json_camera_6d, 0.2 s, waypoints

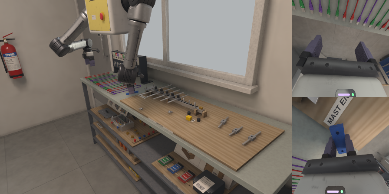R -99 -37 1397, 23 96 15, -8 17 -98, 27. L -478 -285 1672, 6 92 38, 61 27 -75, 94. Base. Camera 1337, -6 -92 -38
{"right": {"position": [-0.099, -0.037, 1.397], "rotation": [0.969, -0.218, -0.112, -0.075, 0.170, -0.983], "gripper": 0.027}, "left": {"position": [-0.478, -0.285, 1.672], "rotation": [0.793, -0.280, 0.541, 0.606, 0.269, -0.749], "gripper": 0.094}, "base": [0.000, 0.000, 0.000]}

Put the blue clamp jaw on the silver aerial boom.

{"right": {"position": [-0.083, -0.072, 1.386], "rotation": [0.974, -0.225, -0.026, 0.017, 0.187, -0.982], "gripper": 0.001}, "left": {"position": [-0.477, -0.285, 1.672], "rotation": [0.793, -0.280, 0.541, 0.606, 0.269, -0.749], "gripper": 0.094}, "base": [0.000, 0.000, 0.000]}
